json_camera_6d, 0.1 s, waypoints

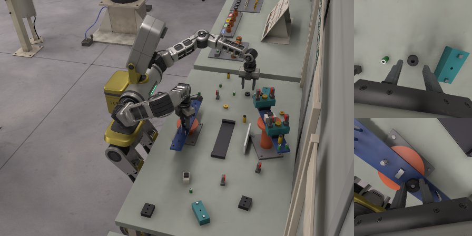R 40 29 1914, 5 76 64, 60 49 -63, 29. L 409 -178 2194, 5 76 64, 95 16 -26, 48. Base. Camera 2206, -5 -76 -64
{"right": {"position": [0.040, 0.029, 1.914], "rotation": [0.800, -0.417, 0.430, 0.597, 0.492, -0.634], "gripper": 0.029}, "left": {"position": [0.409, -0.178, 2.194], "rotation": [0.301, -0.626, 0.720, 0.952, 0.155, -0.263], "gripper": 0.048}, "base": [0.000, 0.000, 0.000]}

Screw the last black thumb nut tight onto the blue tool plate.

{"right": {"position": [0.041, 0.029, 1.914], "rotation": [0.990, -0.126, 0.070, 0.134, 0.632, -0.763], "gripper": 0.001}, "left": {"position": [0.409, -0.177, 2.194], "rotation": [0.303, -0.623, 0.721, 0.952, 0.156, -0.264], "gripper": 0.048}, "base": [0.000, 0.000, -0.001]}
